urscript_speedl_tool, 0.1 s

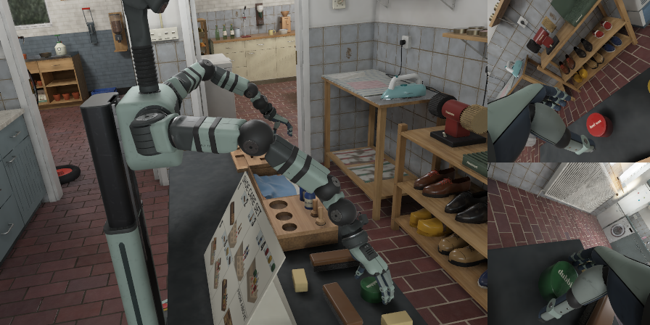R 272 697 795, -1 100 0, 58 1 -81, 81, tips 12 -10 103, 18 89 104, 3 89 105, -11 91 102. L 134 625 1775, 0 100 0, -94 0 -35, 72, tips 12 3 104, 18 -82 106, 3 -82 106, -11 -82 103. Base. Camera 728, -3 39 92, 100 8 0

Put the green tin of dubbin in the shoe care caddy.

speedl(in_tool([0.000, 0.003, 0.006, 0.00, 0.00, 0.00]), a=5) # right
rq_move(0) # right
set_thumb([0.000, 0.000, 0.000]) # right
set_index([0.000, 0.000, 0.000]) # right
set_middle([0.000, 0.000, 0.000]) # right
set_ring([0.000, 0.000, 0.000]) # right
speedl(in_tool([0.000, 0.000, 0.000, 0.00, 0.00, 0.00]), a=5) # left
rq_move(27) # left
set_thumb([0.000, 0.000, 0.000]) # left
set_index([0.000, 0.000, 0.000]) # left
set_middle([0.000, 0.000, 0.000]) # left
set_ring([0.000, 0.000, 0.000]) # left
set_base([0.000, 0.000, 0.00])
